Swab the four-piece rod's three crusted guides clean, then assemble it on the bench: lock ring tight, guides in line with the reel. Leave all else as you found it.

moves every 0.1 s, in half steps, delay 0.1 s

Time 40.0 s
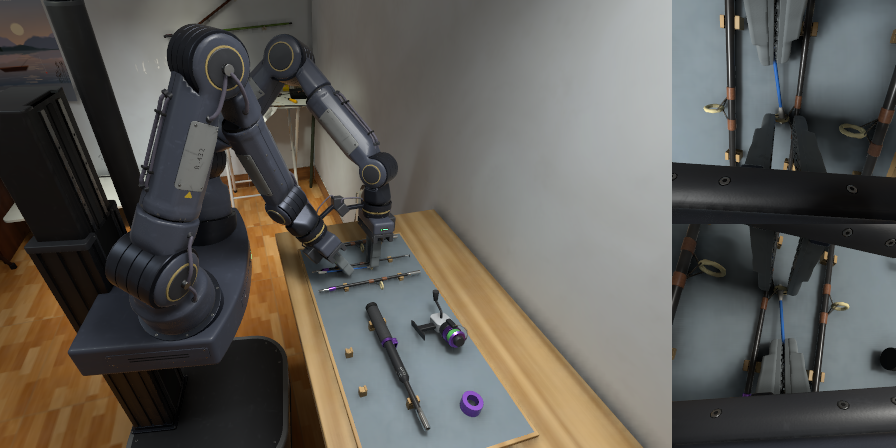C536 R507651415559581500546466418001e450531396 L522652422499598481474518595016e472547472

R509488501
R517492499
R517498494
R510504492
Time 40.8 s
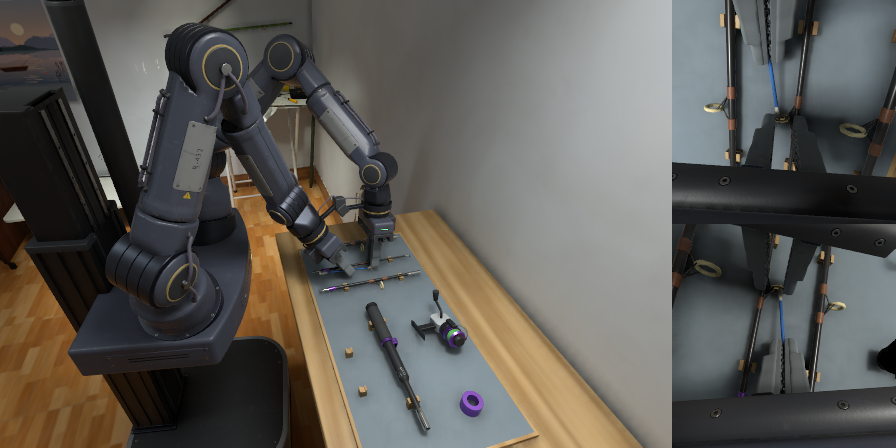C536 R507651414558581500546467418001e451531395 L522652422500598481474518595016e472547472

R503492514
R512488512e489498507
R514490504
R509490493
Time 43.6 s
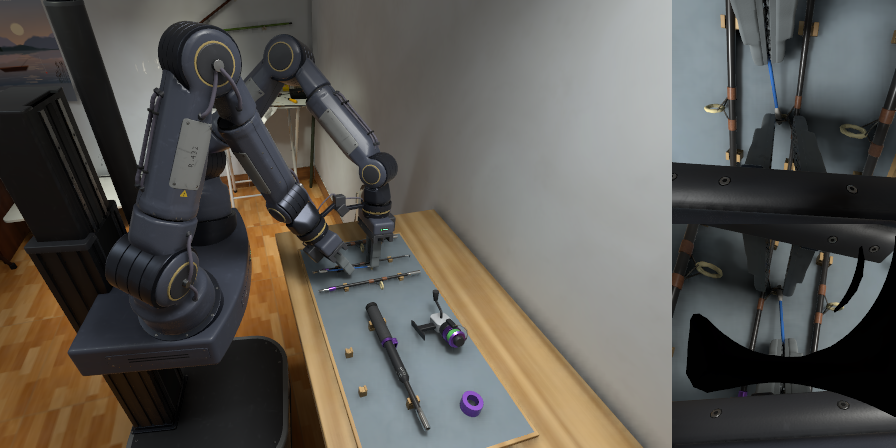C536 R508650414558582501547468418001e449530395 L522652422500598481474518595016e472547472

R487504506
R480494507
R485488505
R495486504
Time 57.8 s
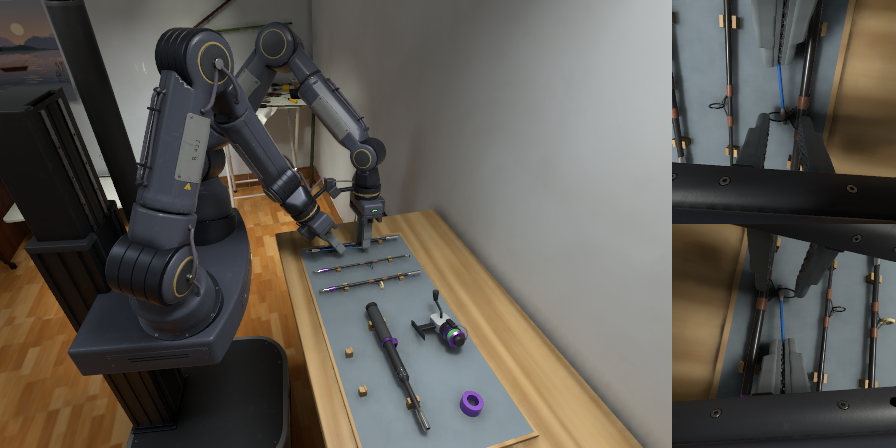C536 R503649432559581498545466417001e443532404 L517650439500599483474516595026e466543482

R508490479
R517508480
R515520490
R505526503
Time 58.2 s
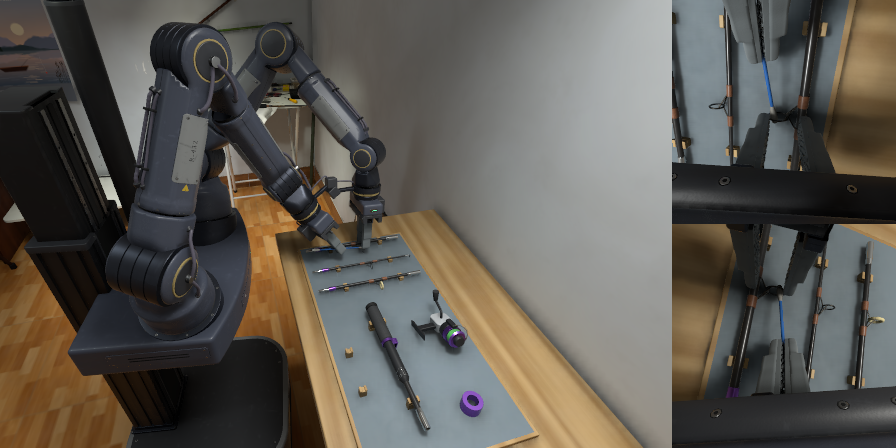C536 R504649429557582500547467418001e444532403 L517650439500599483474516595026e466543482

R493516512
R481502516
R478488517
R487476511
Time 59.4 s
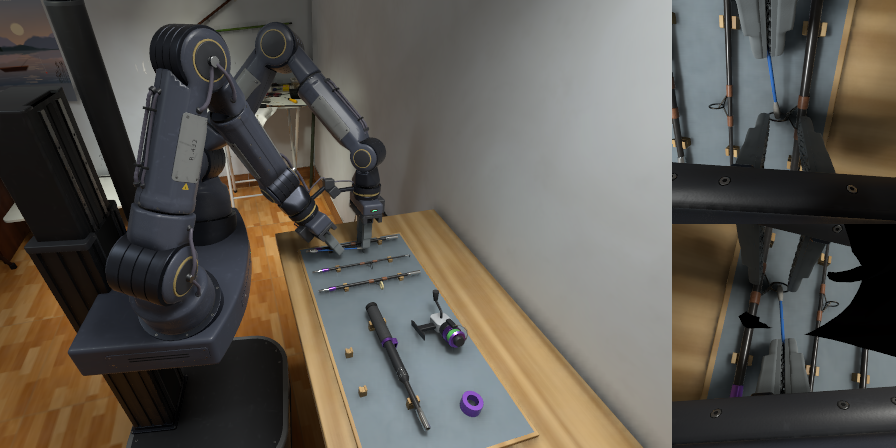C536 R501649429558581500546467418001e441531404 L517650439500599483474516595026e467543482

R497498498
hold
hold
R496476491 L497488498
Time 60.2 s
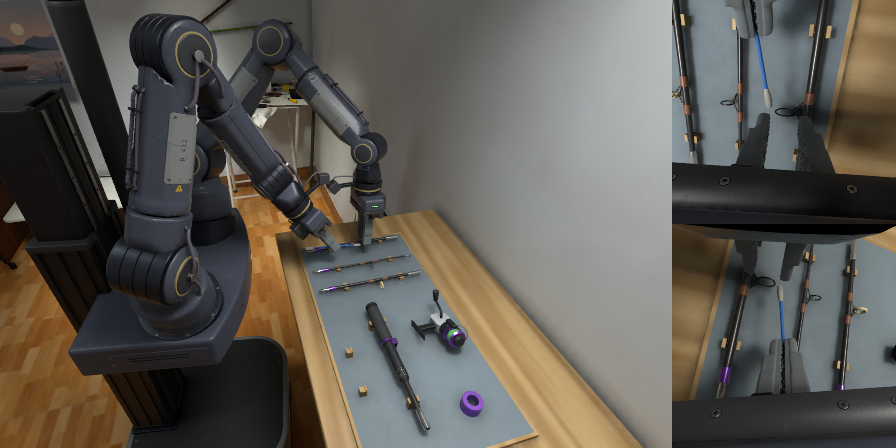C536 R500643424559581501546467418001e439527395 L518646436500598483474517595026e465542481

R529502389 L524498409
R524506402 L522500408
R521512419e535500453 L522500413
R516526454 L518498427
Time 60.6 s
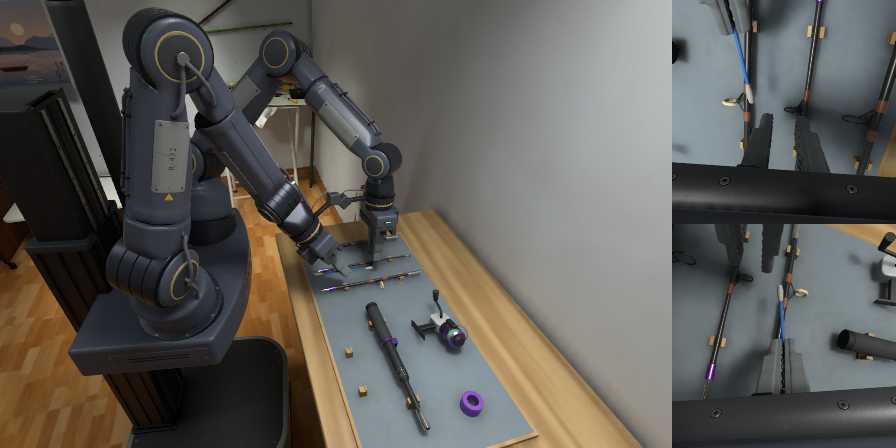C536 R507643400559581501546467418001e445525380 L523645416499599484474515595020e472547466

R512536484 L514498445
R506528501 L506498471
L502500489
hold
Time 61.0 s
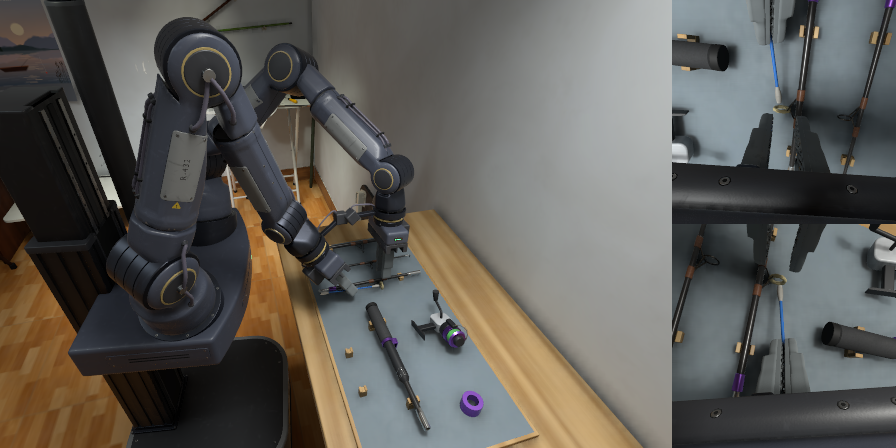C536 R509649396559581501546467418001e454528380 L526645406499599484474515595020e474550461

hold
hold
hold
L498498503
hold
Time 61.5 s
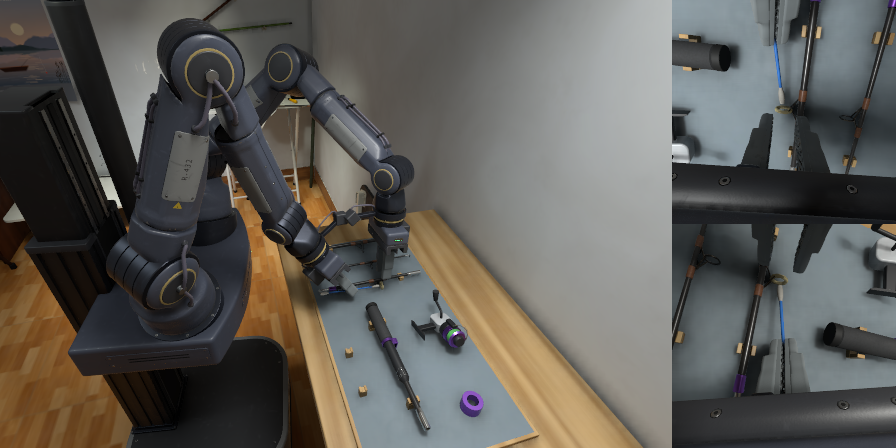C536 R509649396559581501546467418001e453528380 L526645406499599483474516595020e474550461

hold
hold
L497516501
R499498502501500498500 L498532499
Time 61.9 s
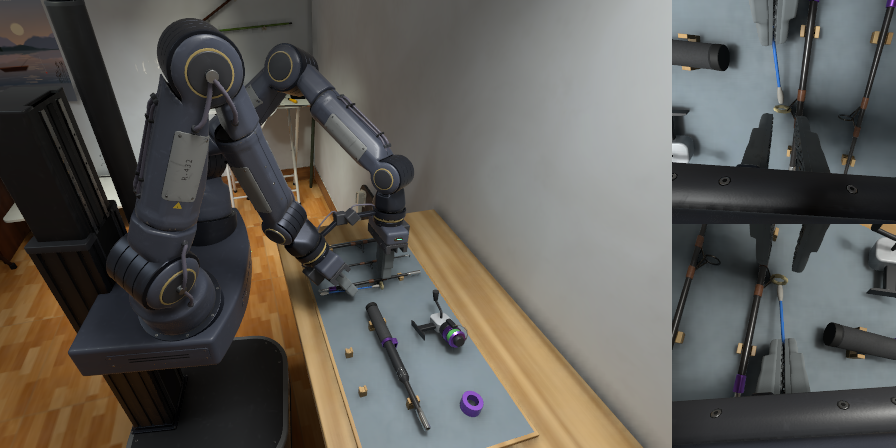C536 R509649396559581501546467418001e453528380 L526646406499599483474516595020e475550461

R503500502 L498536499
R507502504 L498528499
R512502507 L497514501
R514504508
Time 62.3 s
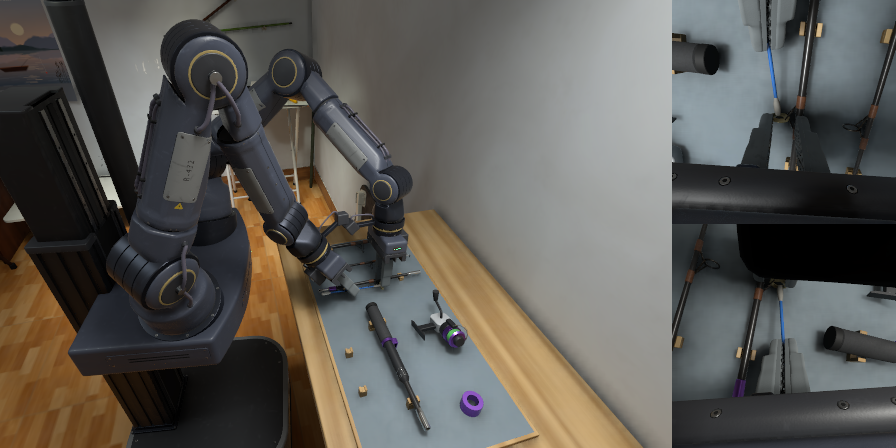C536 R510649397559580501546467418001e455528380 L526651406499599483474516595020e476552460

R516504500 L499508502502500501500
R515504495
R507508497
R498512503
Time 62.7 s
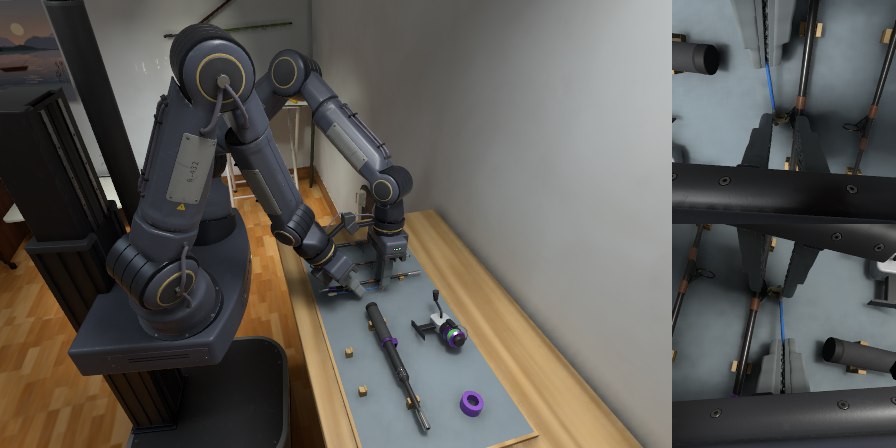C536 R513651397559581501546467418001e457530381 L526651406499599484474516595020e476552460

R488506509
R478496513e481496519
R482484510
R494480506
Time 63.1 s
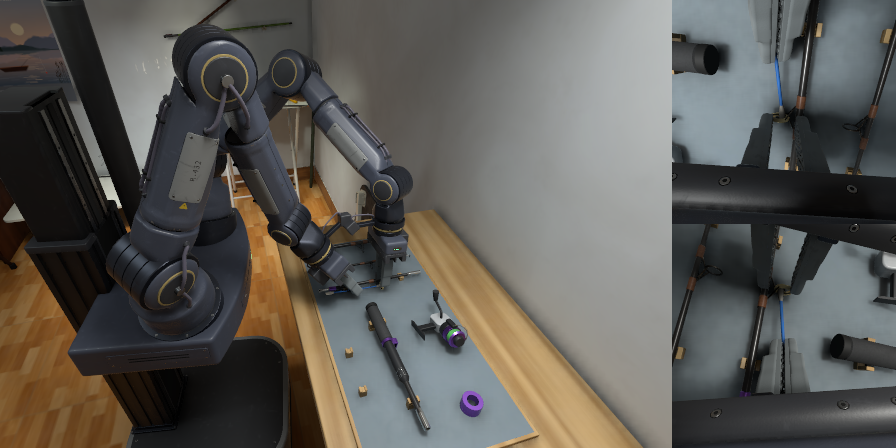C536 R511650398560580500545467417001e456529383 L526651406499599484474515595020e476552460

R510484499
R520490493
R519498488
R508508486
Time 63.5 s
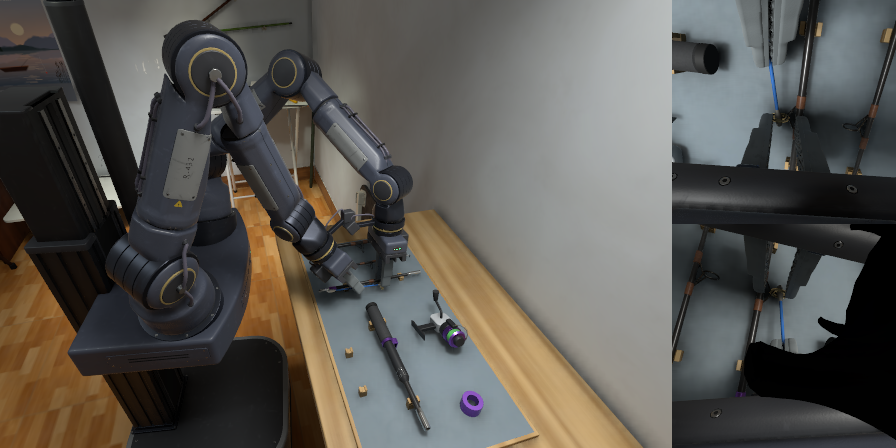C536 R513649397558581501547467418001e455529382 L526651406499599484474516595020e476552460

R495512492 L496508502
R484512500
R480506509
R485498517
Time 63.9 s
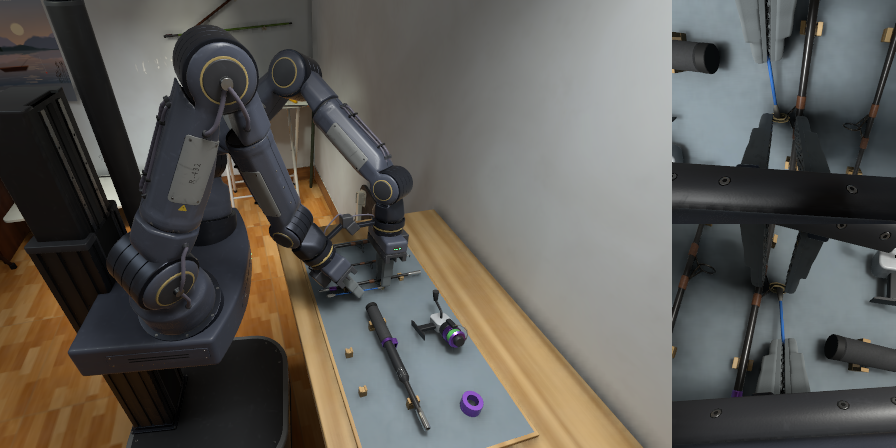C536 R512651397560580501546467418001e458530381 L526651406499599483474516595020e476552460

R499488518
R512484514
R515484502e485494502
R509488489
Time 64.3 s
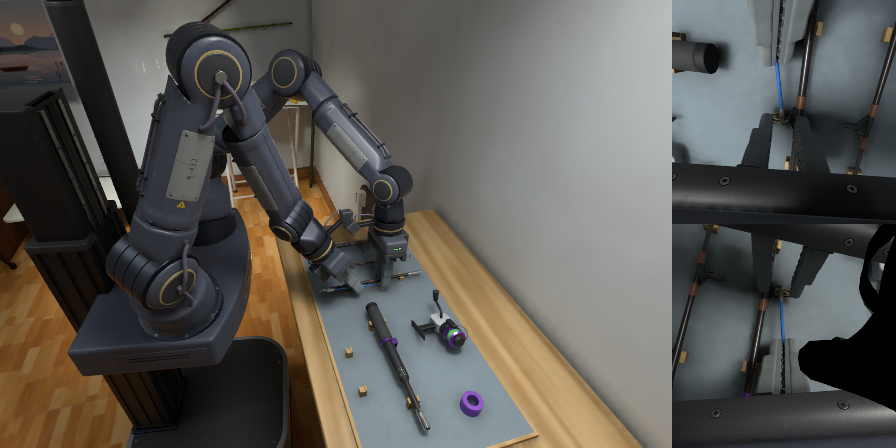C536 R513650399559581500546467417001e454529383 L526651406499599484474516595020e476552460

R501494482
R493504480
R488512488
R491516504
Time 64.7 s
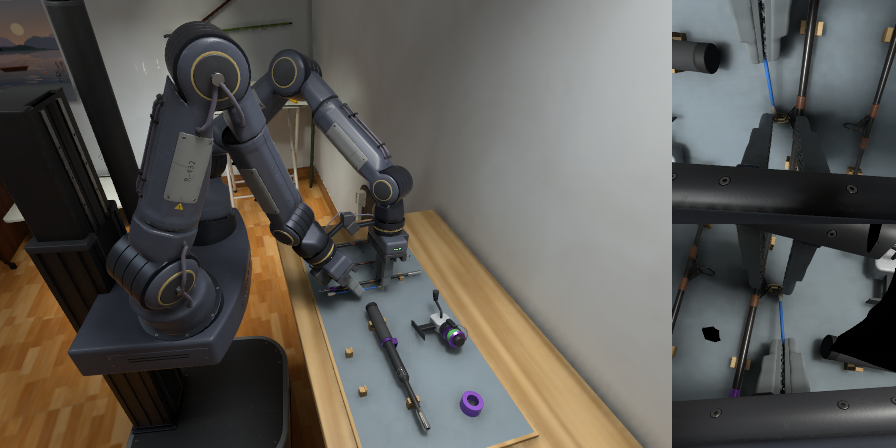C536 R512650396559581502547467418001e457529380 L526651406499599483474516595020e476552460

R499510518
R503502525
R507492520
R501482510
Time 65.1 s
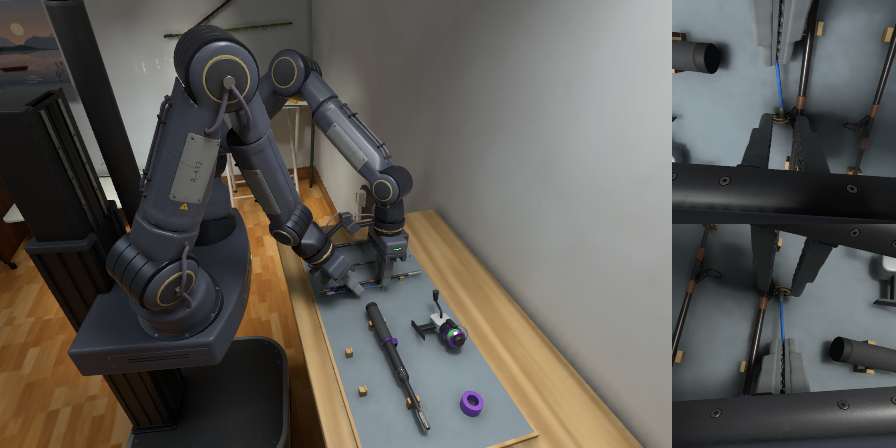C536 R513651399560580500545467417001e457530383 L526651406499599484474516595020e476552460

R496480495
R491484483e483488478
R493494477
R500506481
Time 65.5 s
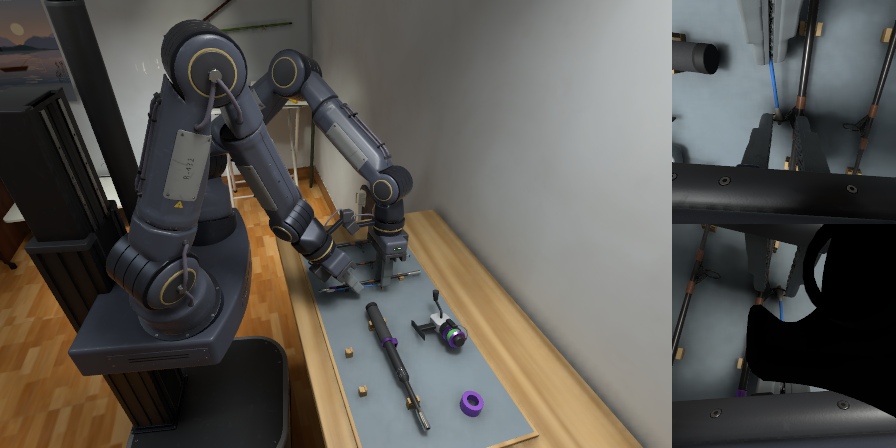C536 R512649397559581501547467418001e454528382 L526651406499599483474516595020e476552460

R507516497
R509520512
R505512519
R495500520
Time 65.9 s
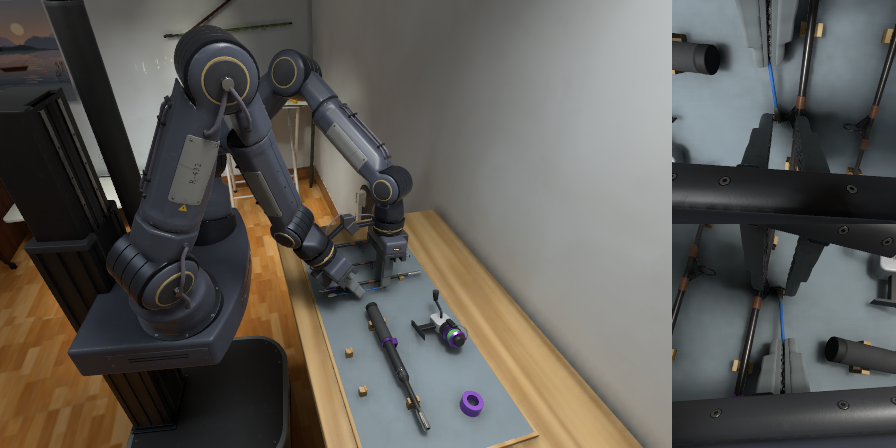C536 R513652398560580501546467418001e459530382 L526651406499599483474516595020e476552460

R487486513
R485478502
R489480491
R499486486
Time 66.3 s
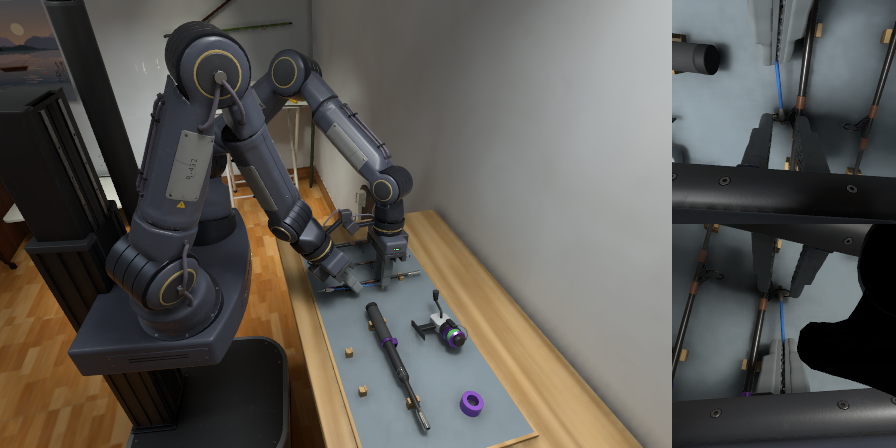C536 R512649398559581500546467417001e454529382 L526651406499599484474516595020e476552460

R508498486e507500488
R516510489
R512518500
R500518507
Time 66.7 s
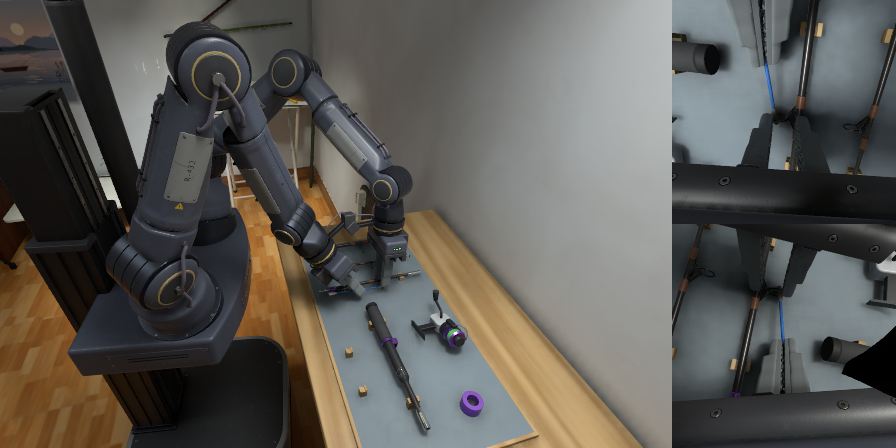C536 R514651397559581502547467418001e458530381 L526651406499599483474516595020e476552460

R487508511
R478496513
R482486510
R492480505
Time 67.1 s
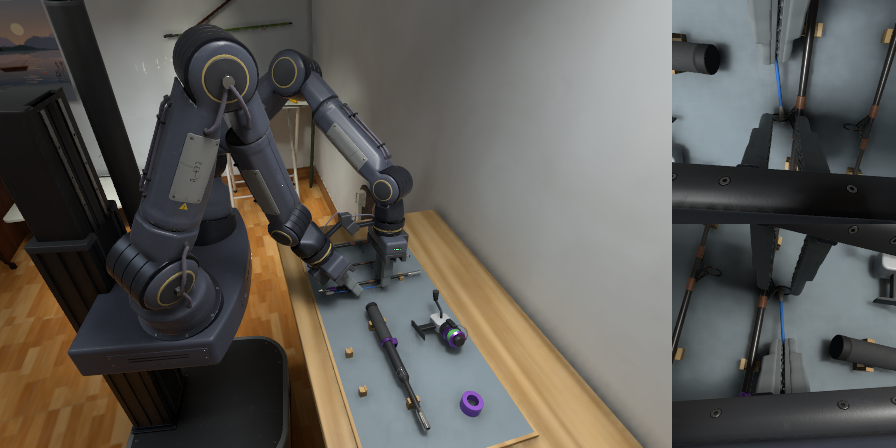C536 R511650398560580500545467417001e456529382 L526651406499599483474516595020e476552460

R505486499
R515492495
R508500495
R495504497
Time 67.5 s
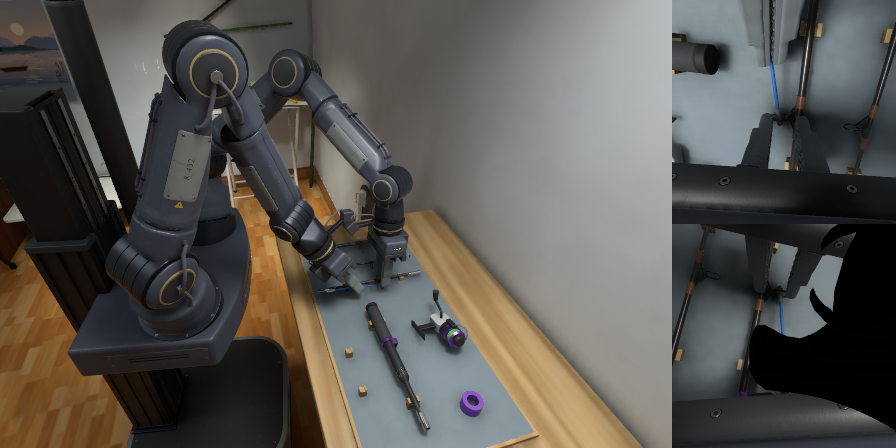C536 R513649398559581501546467418001e455529381 L526651406499599483474516595020e476552460

R480502495
R473496491
R481496493
R492498498
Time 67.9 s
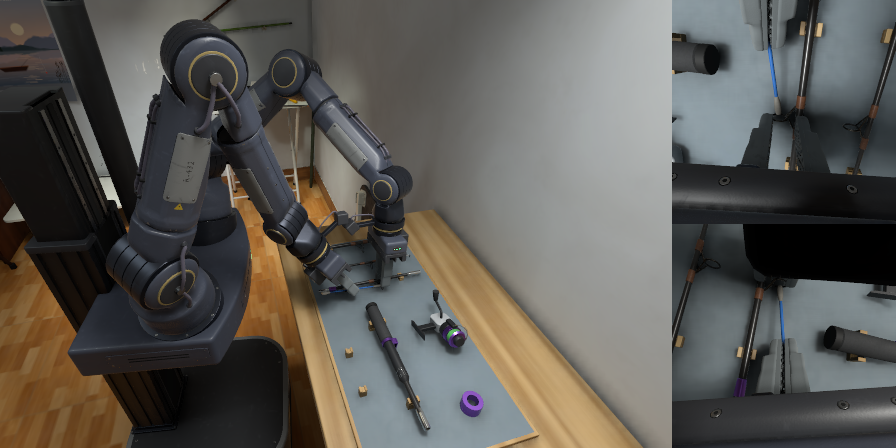C536 R509649396559580501546467418001e455528379 L526651406499599484474516595020e476552460

hold
hold
R493472496498502499500e458484500 L496482502
R489448491498508499500e420474501 L496458502499496502526
R485442491501520498500e403476521 L491450499492486505500
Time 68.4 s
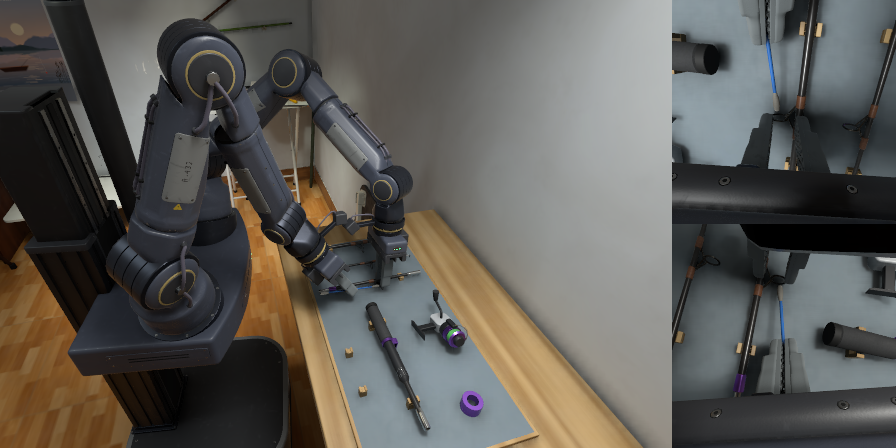C536 R509646395560580500545466417001e447525378 L526649406499599484473515595020e475551460

R487452490501532498500e418486535 L487468499488476509500
R491458488501540498500e448492518 L485482502486470512500
R493470473503550495500e474496508 L483486501482462515500
R494482452505562491500e491502518 L479488499477454519500
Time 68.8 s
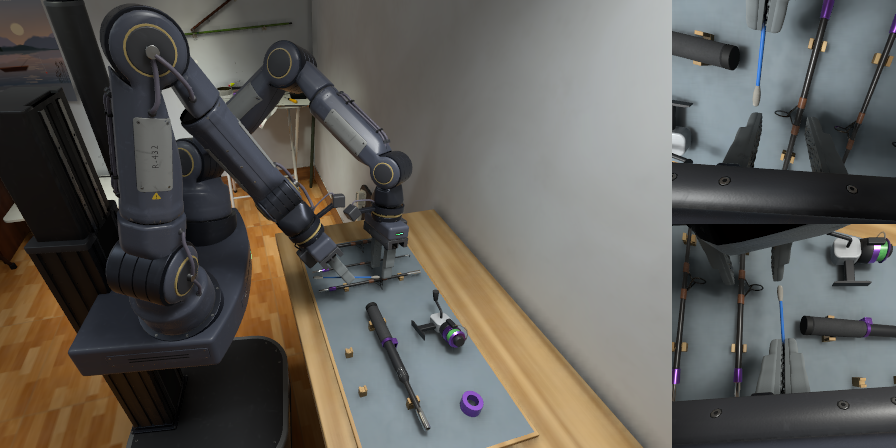C536 R507637394559580489528467410001e435523382 L524643406496597476459520589046e473548464

R500496437507568485500e500510542 L479490499475450522500
R504504430507568481500e509516559 L479490499473450521500
R507510425507566481500e518520567 L479490499474448520500
R505510426507566481500e527522560 L480488502474448520500
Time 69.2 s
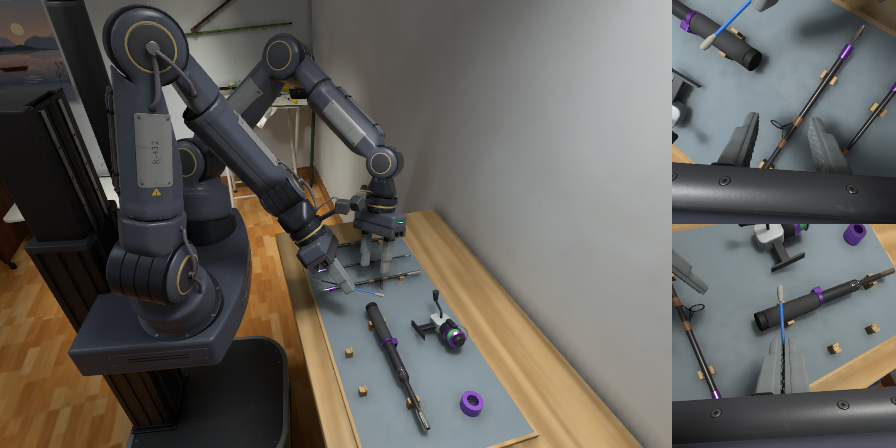C536 R507636382556575466482471406001e434525389 L520641406494591458429525565046e472547472

R505510426508566479500 L481488500473450521500
R502512427508566479500 L481488500473450521500
R502512427507566481500 L483488501475448522500
R501512428507566481500 L483488501476448521500e486500550
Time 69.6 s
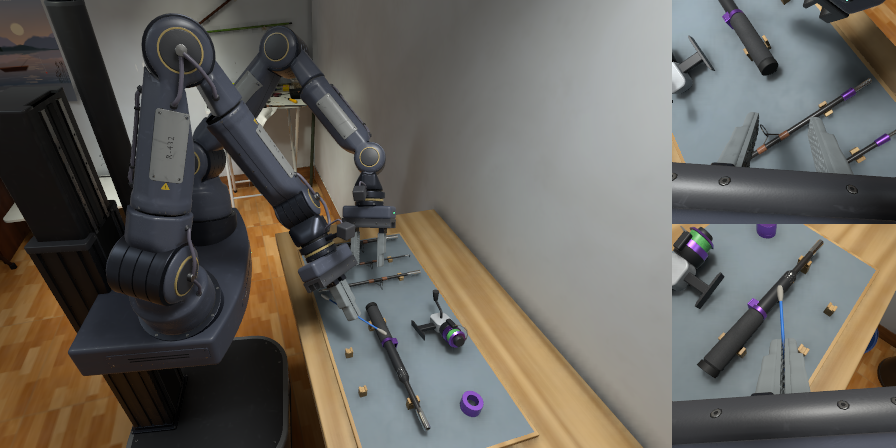C536 R508638364543570443433483428001e443531401 L516638406501579439405520525046e467544484

R502512431507564481500 L484490504474450520500e487504553
R500512437509558482500 L484488504474452520500e485506552
R499524451507546485500 L486490503477456519500e488510547
R499536467503530490500 L489490503482464515500e492512540
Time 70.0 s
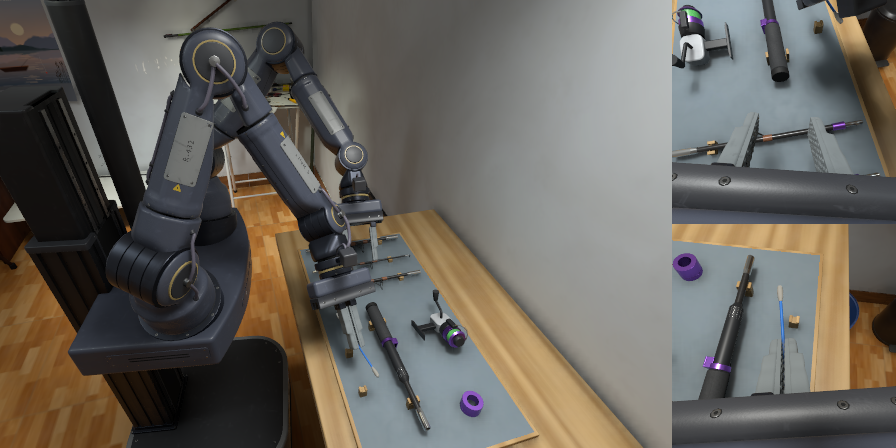C536 R509641351524569432407497464001e455536403 L513636407514568428401507486046e464545494

R499548486500514496500 L492494502490480508500e497508524
R499552495501506498523 L496498500496492502500
R498536499
R497514501
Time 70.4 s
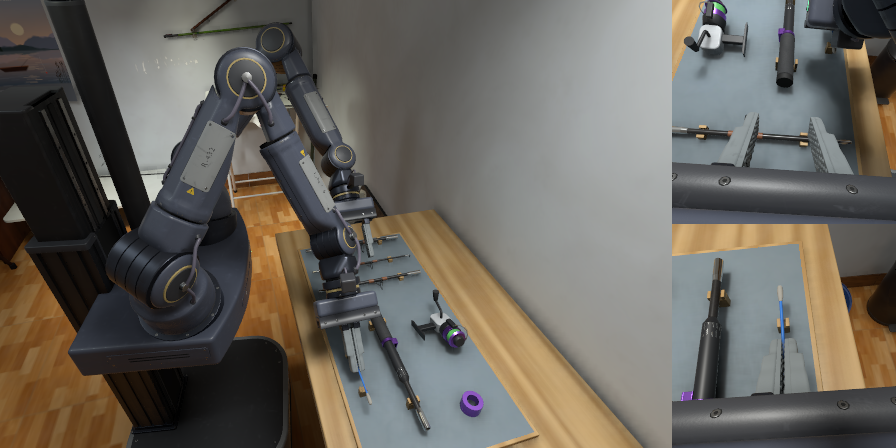C536 R509651348519569430403500474003e463544409 L512636407521565427404500473046e464546498

hold
hold
hold
hold
hold
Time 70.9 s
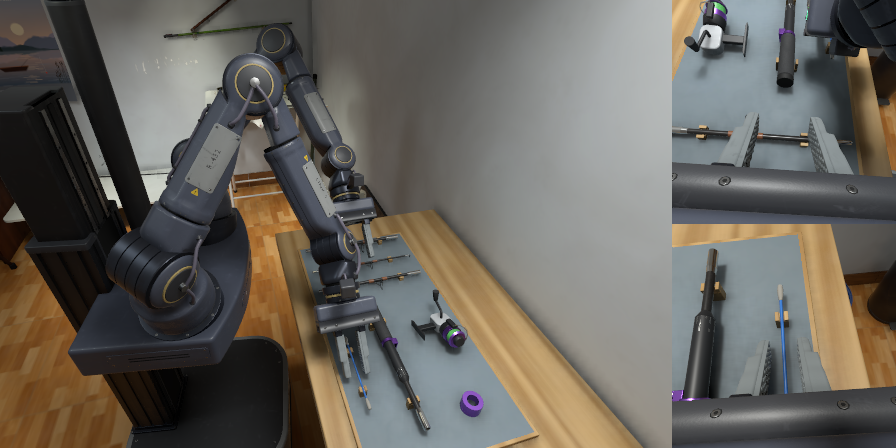C536 R509652348519569430403500474024e463544410 L512636407521565426404500473046e464546498

L498498496
hold
hold
hold
R498470508
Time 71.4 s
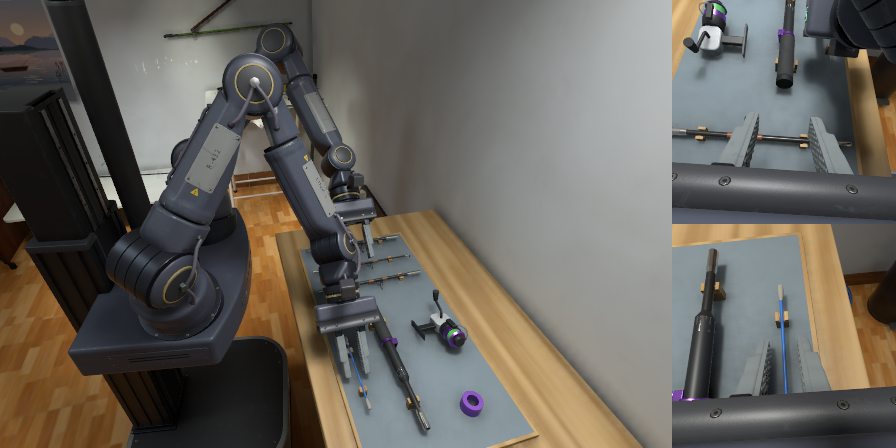C536 R509652348519569430404500474024e463544410 L512635407521565426404500473046e464546497

R497442517499498502500
R506424529502486508500
R519426535503474518504
R536450538505460526500
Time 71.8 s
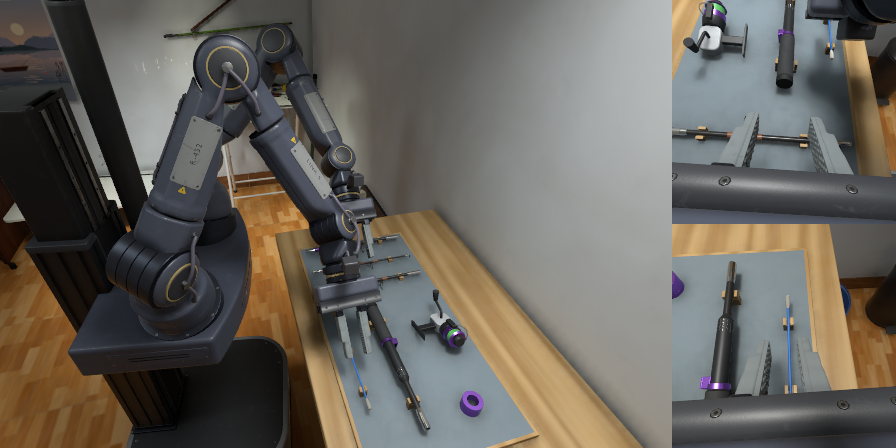C536 R510639353521571433407494465024e453533398 L512635407521565426404500473046e464546497

R547480538506450534500
R551496535506446536500
R551498535506446536500
R551498535506444536500
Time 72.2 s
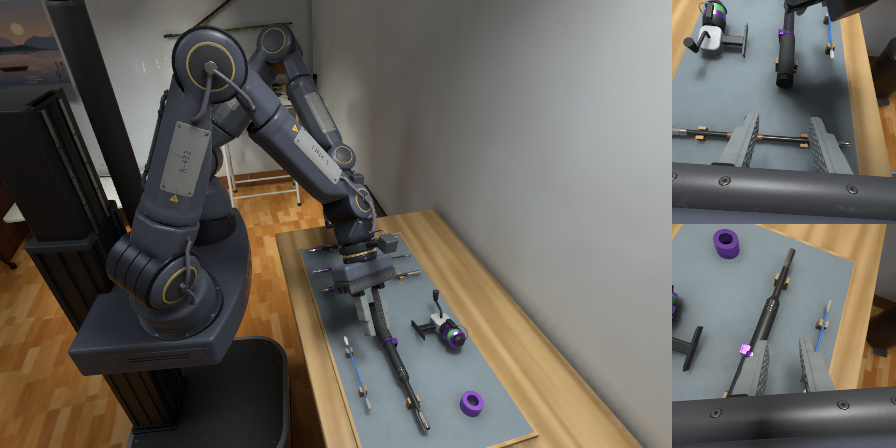C536 R521636361525580445429476434028e456530385 L512635407521565426404500473046e464546497

R548498536506444536500
R548498536506444536500
R547498535506444536500
R547498535506444536500
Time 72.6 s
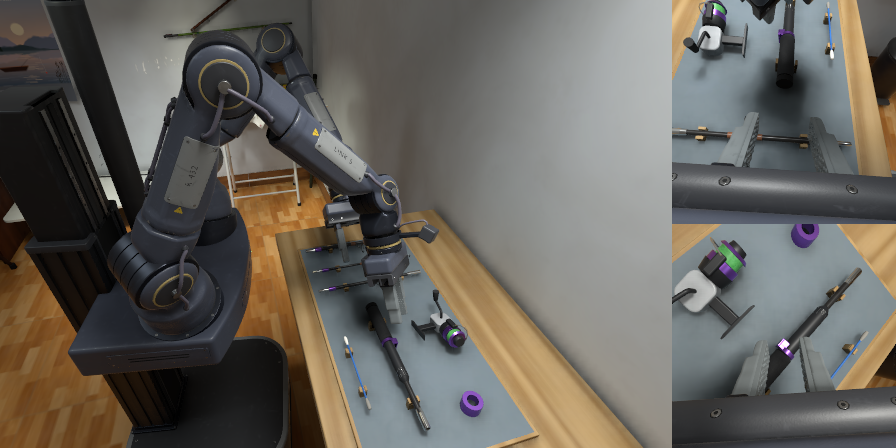C536 R531636368522588458469465411028e463532376 L512635407521565426404500473046e464546497

R545496534506446536500
R545496534506446536500
R542500532506448534500
R531518519506460525500
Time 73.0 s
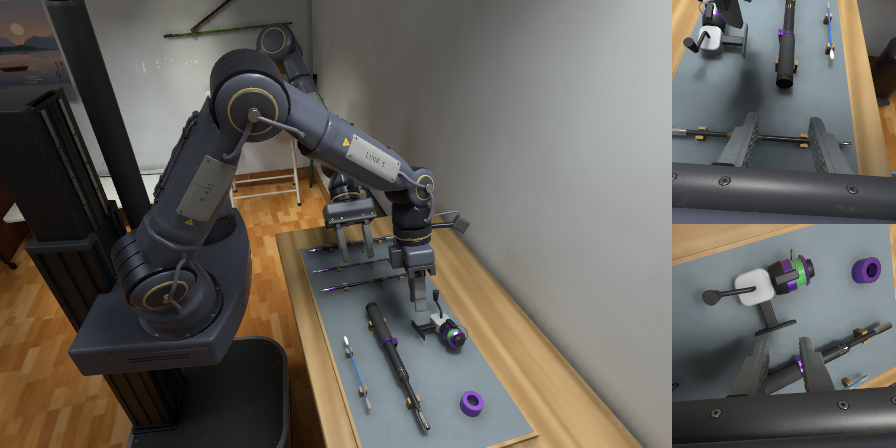C536 R541635375512594468513467406028e472537371 L512635407521565427404500473046e464546497

R521534503504474516500
R511528497
R503510499
hold
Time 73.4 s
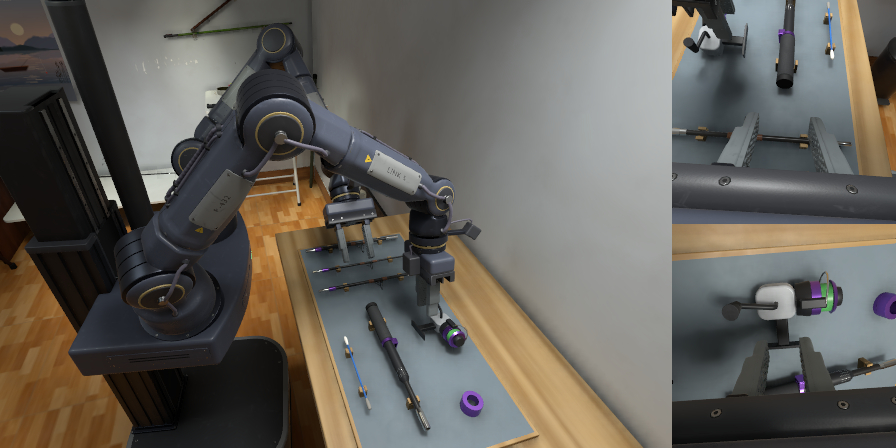C536 R544640376508595471526470408028e477541371 L512635407521565427404500473046e464546497

hold
R501524491
R500550484497500501500
R500558481
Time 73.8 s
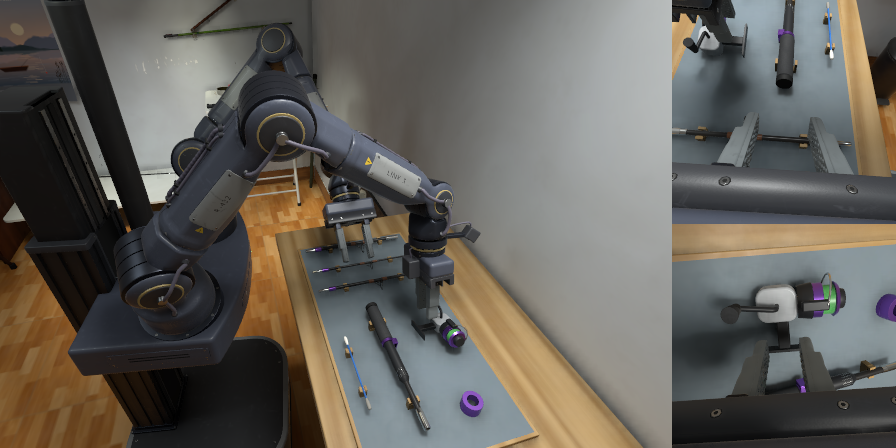C536 R544644375508595471526470408028e478542371 L512635407521565426404500473046e464546497

R499548486
R499526490
hold
R498500499
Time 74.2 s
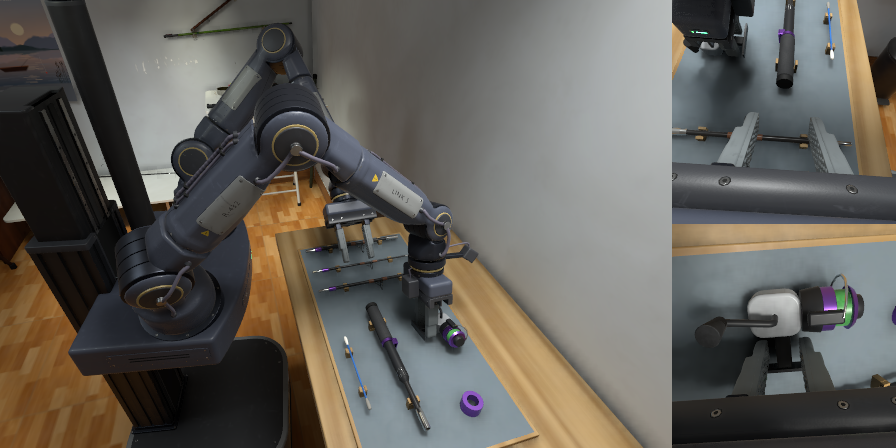C536 R545652372508595470526469409028e482546372 L512635407521565426404500473046e464546497

R499498502500502500472
hold
hold
hold
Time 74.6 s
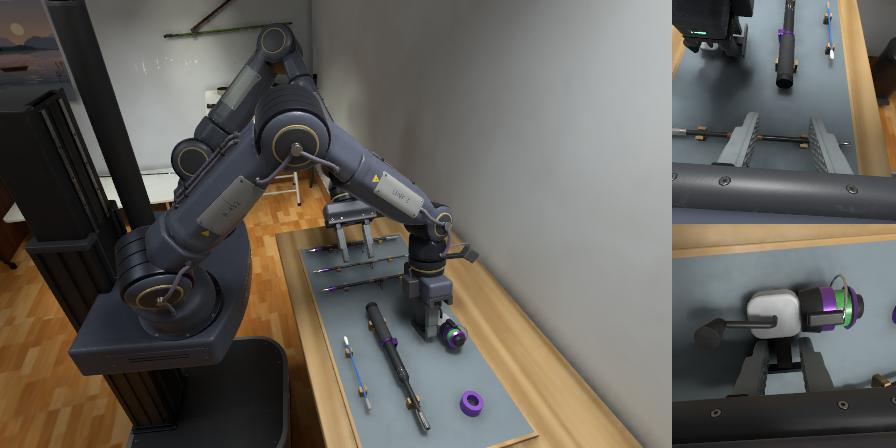C536 R545652373507595470525469408028e482546372 L512635407521565426404500473046e464546497

hold
hold
hold
hold
R498472499
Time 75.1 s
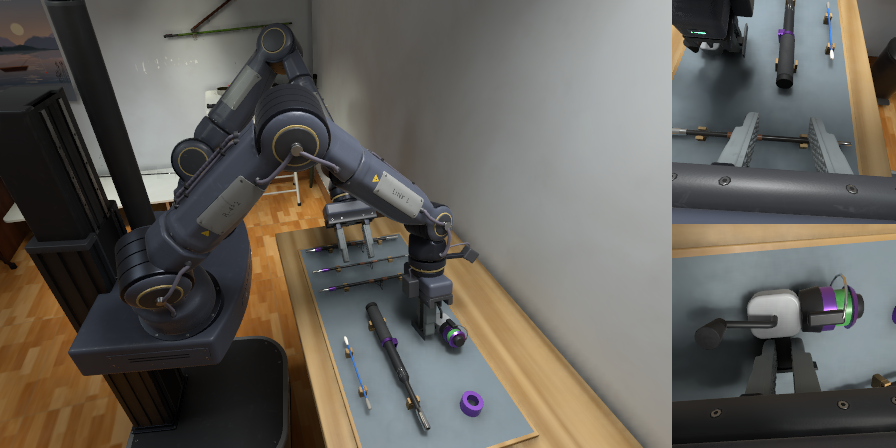C536 R545652373507595470525469408013e482546372 L512635407521565426404500473046e464546497

R499448495502500501500
R502438473510500506500
R503446448519502516500 L499500495
R505464438524502519500 L506504471
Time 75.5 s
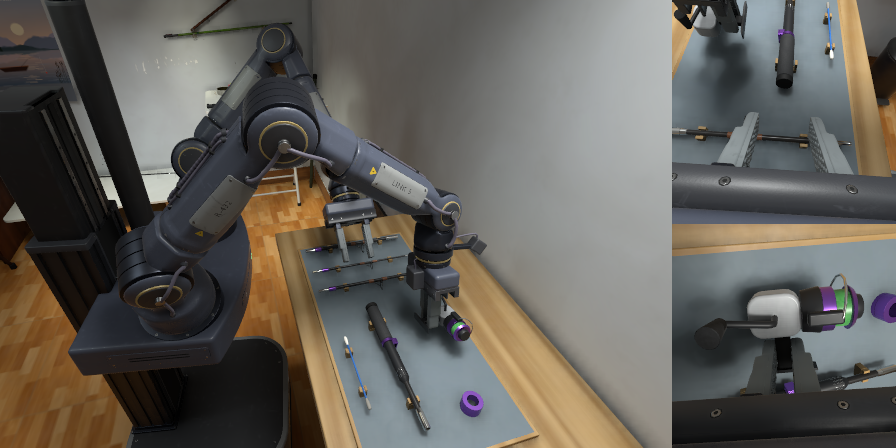C536 R545643369504597474526474407013e479543368 L512635407521565426404500473046e464546497

R504482442522502518500 L515506444
R502494466514502511500 L522510417
R500496488 L526512399
L526512390
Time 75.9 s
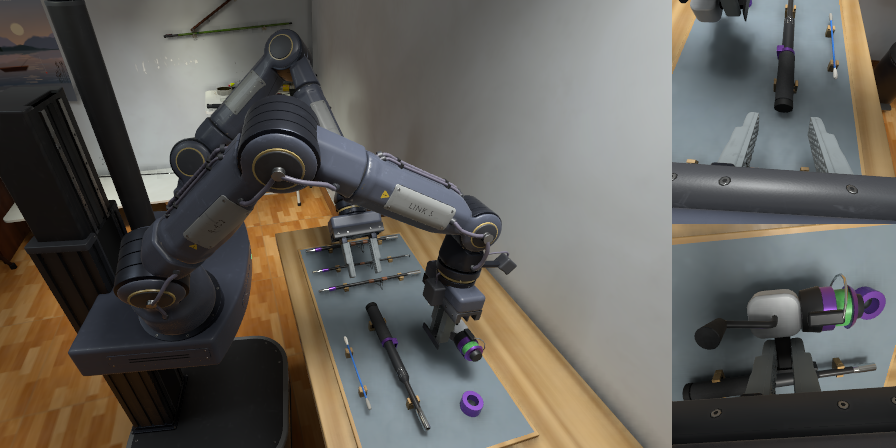C536 R546639360493599488527490404013e481545357 L516637394520565426404500474046e470548489

L526512394
L524510409
L519508430
L510504460
